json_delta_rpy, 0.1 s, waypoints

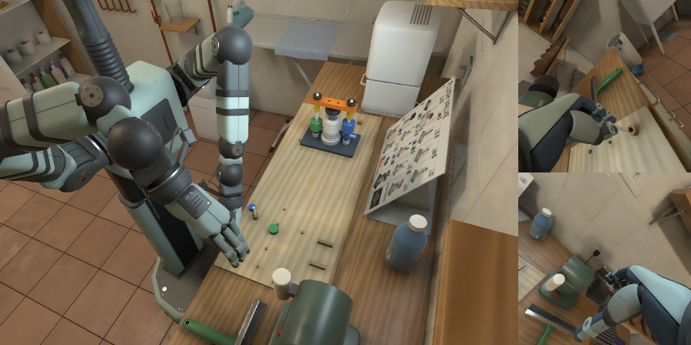R 538 -191 417, 0 0 -100, 100 0 0, 81, tips 13 -10 103, 18 89 104, 3 90 105, -11 90 102. L 404 -74 98, 0 0 -100, -49 87 0, 0, tips 13 -32 104, 20 -46 106, 6 -40 105, -8 -34 52. Base. Camera 786 -354 883, -44 50 -75, 81 57 -9

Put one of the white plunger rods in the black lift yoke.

{"right": {"position": {"x": -0.5, "y": 0.6, "z": 0.3}, "rotation": {"roll": -0.1, "pitch": -0.1, "yaw": 0.0}}, "left": {"position": {"x": 1.4, "y": 26.6, "z": 36.5}, "rotation": {"roll": 0.0, "pitch": 0.1, "yaw": 0.0}, "grip": 0.01, "thumb": {"thumb_x": 0.1, "thumb_y": -4.4, "thumb_z": -1.6}, "index": {"index_x": -1.1, "index_y": 5.3, "index_z": -2.2}, "middle": {"middle_x": -0.2, "middle_y": 1.6, "middle_z": -0.7}, "ring": {"ring_x": 0.0, "ring_y": 0.0, "ring_z": -0.1}}}
